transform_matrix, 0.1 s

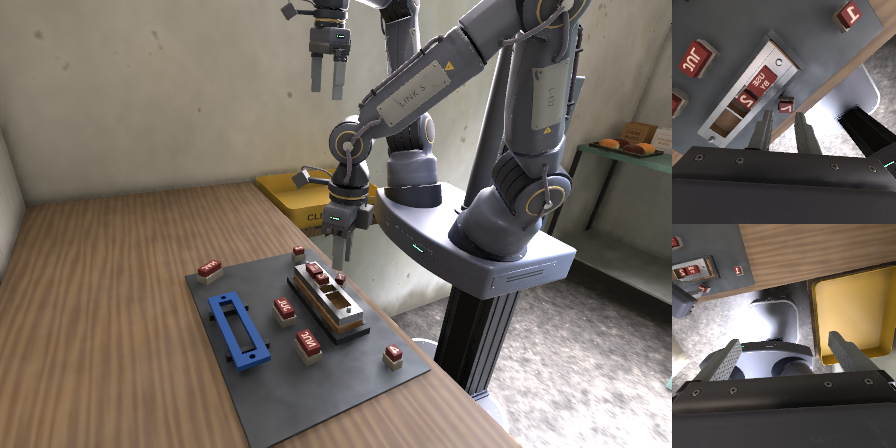R 351 -134 1202, 0 0 -100, 0 -100 0, 110. L 412 130 935, 0 0 -100, -71 -70 0, 27. Camera 690 661 1295, -40 -81 -43, -91 41 7
right matrix: 1.000 0.001 -0.002 0.351 0.001 -1.000 -0.001 -0.134 -0.002 0.001 -1.000 1.202; gripper: 0.110
left matrix: 0.703 -0.711 0.000 0.412 -0.711 -0.703 0.001 0.130 0.000 0.000 -1.000 0.935; gripper: 0.027

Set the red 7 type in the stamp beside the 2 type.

right matrix: 1.000 0.001 -0.001 0.351 0.001 -1.000 -0.001 -0.134 -0.001 0.001 -1.000 1.202
left matrix: 0.739 -0.674 -0.001 0.409 -0.674 -0.739 0.000 0.129 -0.001 0.001 -1.000 0.933; gripper: 0.026
